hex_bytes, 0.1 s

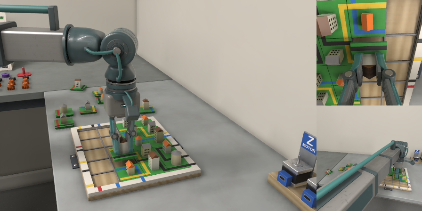R -74 349 607, 0 100 0, -93 0 -37, 17. Base. Camera 404, 1 38 93, 100 -2 0

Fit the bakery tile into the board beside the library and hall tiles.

800800800800800800FEB800800800
